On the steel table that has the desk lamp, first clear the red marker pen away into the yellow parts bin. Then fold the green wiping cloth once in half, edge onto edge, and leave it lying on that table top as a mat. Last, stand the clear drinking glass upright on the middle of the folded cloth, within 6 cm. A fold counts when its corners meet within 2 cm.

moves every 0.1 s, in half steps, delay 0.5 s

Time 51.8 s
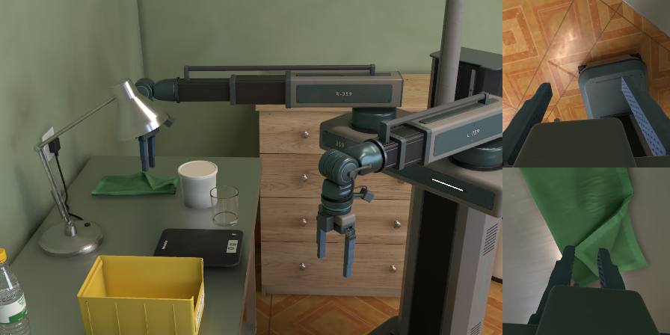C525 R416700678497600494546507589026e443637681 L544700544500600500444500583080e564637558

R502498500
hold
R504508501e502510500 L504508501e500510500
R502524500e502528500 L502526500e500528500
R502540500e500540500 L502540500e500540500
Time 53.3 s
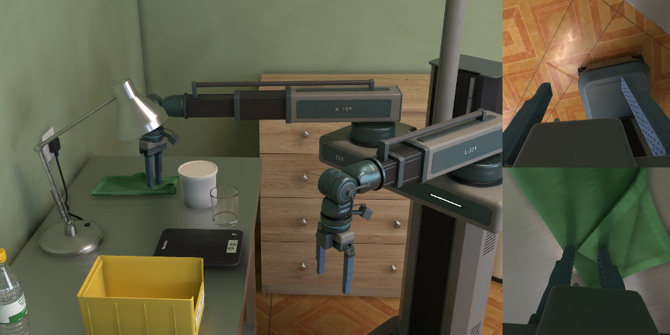C525 R419711673495600492556509582026e448648678 L544711544500600500444499583080e564648558

R502500500 L502500500
R502502500 L502502500
R502504500 L504504501
R502504500 L504506501
R502504500 L502506500
R502506500 L502506500
R502506500 L502508500
R502506498 L502508500
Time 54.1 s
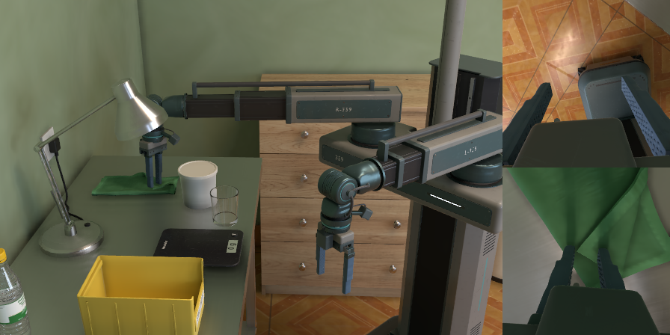C525 R420711673495600492556509582026e448649678 L544712544500600500444499583080e564649558

R502506498 L502506500
R502496500 L502496500
hold
hold
hold
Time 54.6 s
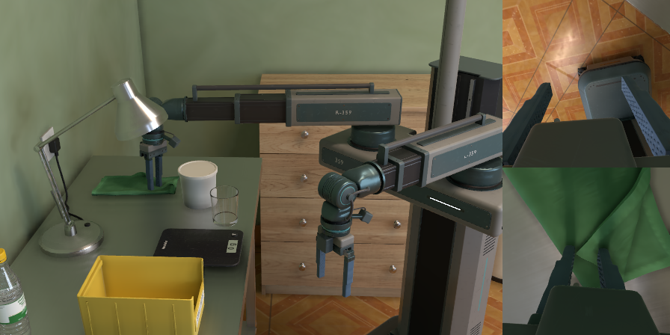C525 R419714673495600492556509582026e448651678 L544714544500600500444499583080e565651559

hold
R504496503500500500494
R505496505500500500490
R507496507500500500490
R507496507500500500490
R505496505500500500490
R505496505500500502492
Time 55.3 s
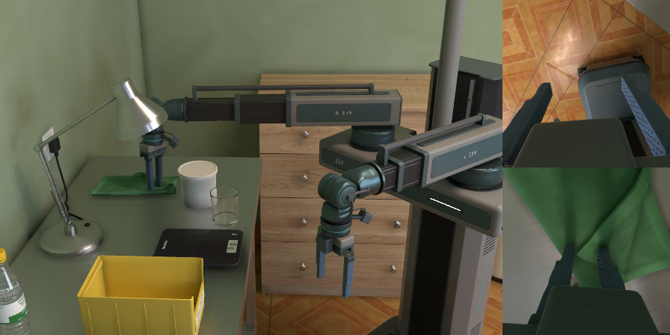C525 R419714673496600492556509582026e448651678 L544714544500600500444499583080e565651558

R507496505500500502494
R507496505500500500500
hold
R502496502
hold
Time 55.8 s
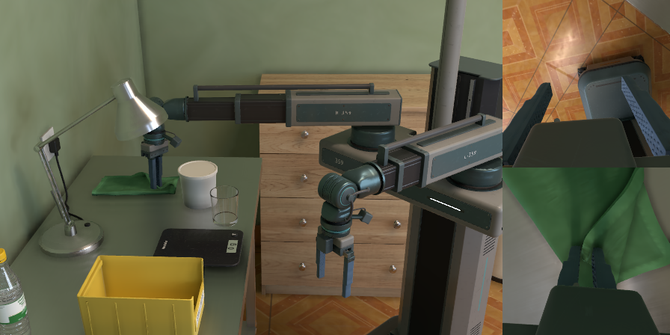C525 R420714675496600492556509582013e449651679 L544714544500600500444499583080e565651558

hold
hold
R502492500 L502494500
R502480500e500484500 L502482500e500484500
R502468500e500470500 L502468500e500470500
R502464500e500466500 L502464500e500466500
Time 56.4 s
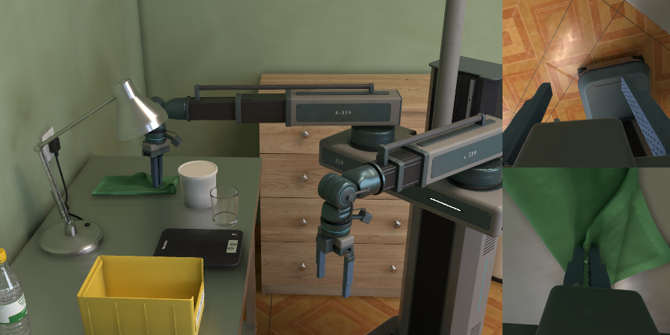C525 R421714676496600492556509582005e450651680 L544714544500600500444499583080e565651558

R504472501e500476500 L502474500e500476500
hold
hold
hold
R507498507
R515498519502500498500
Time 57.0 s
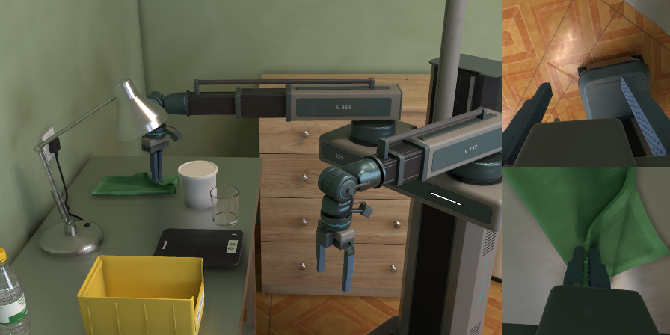C525 R421709676496600492556509582005e450646680 L544709544500600500444499583080e564646558

R521498528504500499500
R524498535505500497500
R526498537505500497500
R526498537505500497500
R528498538507500497495
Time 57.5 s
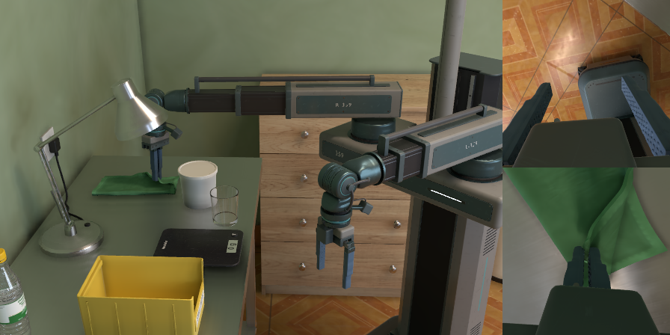C525 R421708676496600492556509582005e450645680 L544708544500600500444499583080e564645558

R526498535
R521498530504500499500
R516498523
R510496512502500498500
hold
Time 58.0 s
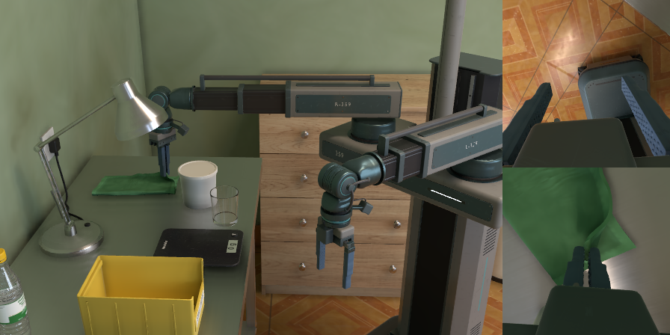C525 R427708685498600496556504583005e454645686 L544708544500600500444499583080e564645558

hold
hold
hold
hold
R502496498500500500517
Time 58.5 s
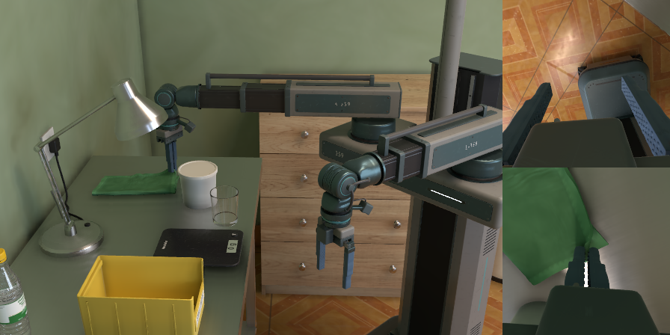C525 R432708692500600499556501583003e458645690 L544708544500600500444499583080e564645558

hold
hold
R502496500
hold
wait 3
R502492500 L504494501
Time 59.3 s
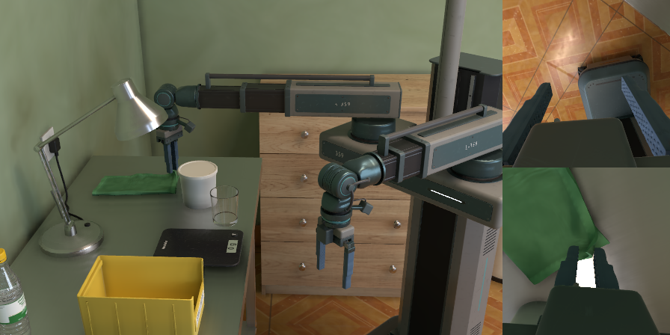C525 R432708692500600500556500583020e457645689 L544708544500600500444499583080e564645558

R502480500e500482500 L504480501e500482500
R502462500e500466500 L502464498e500466500
R502448500e500456500 L502448498e500456500
R502440500e500454500 L502440500e500454500
R502438500e502454500 L502438500e500454500
R502440500e502454500 L502442500e500454500
R504450501e502454498 L502450500e500454500
